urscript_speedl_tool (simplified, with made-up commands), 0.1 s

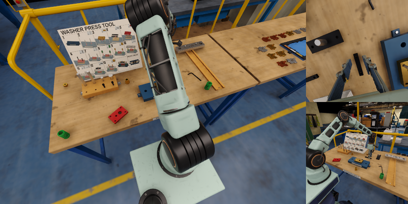R 74 589 664, 0 100 0, 28 0 -96, 43. Base. Camera 625, 0 85 53, 100 0 0

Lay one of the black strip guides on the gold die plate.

speedl(in_tool([-0.002, -0.001, 0.020, 0.00, 0.00, 0.00]), a=5)
rq_move(176)
set_base([0.000, 0.000, 0.00])
